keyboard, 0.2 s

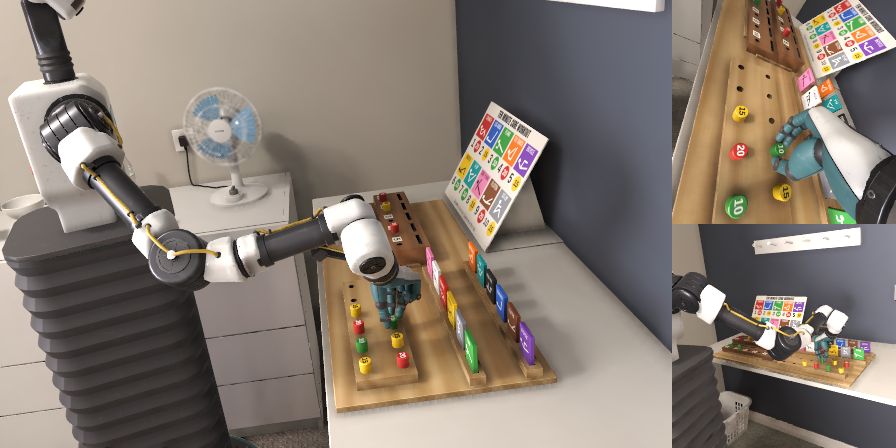R 31 615 965, 0 100 0, 44 0 90, 22, tips 15 27 124, 24 65 125, 7 64 125, -10 40 66, -21 39 59. Base. Camera 1574, -5 39 92, 99 12 0

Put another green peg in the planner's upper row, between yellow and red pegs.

> f3 x7 thumb 0 2 0 index 0 -4 0 middle 0 -4 0
